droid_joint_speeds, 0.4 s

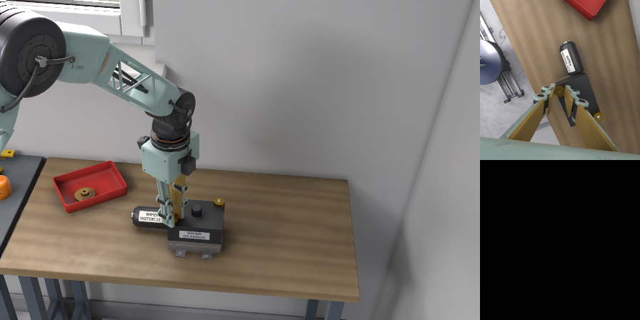R joints 30 46 90 0 44 -89, 775 -422 126, 0 0 -100, 86 -50 0, 26. Torso joints 143. Camera -290 -601 1237, 76 1 -65, 6 -100 5

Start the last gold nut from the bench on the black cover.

[0.00, 0.00, 0.00, 0.01, 0.00, 1.51, 1.00, 0.000]
